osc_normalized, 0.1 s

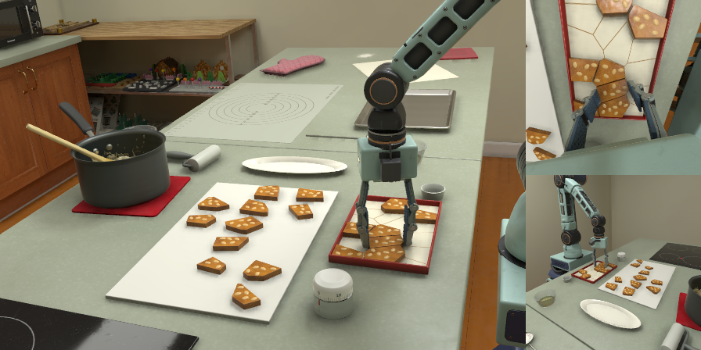R 296 -6 32, 0 0 -100, -94 -33 0, 64. Base. Camera 130 945 574, 36 -85 -39, -93 -36 -8

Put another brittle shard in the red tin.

[0.000, 0.000, 0.000, 0.000, 0.000, 0.000, 0.14, 0.000, 0.000, 0.000]
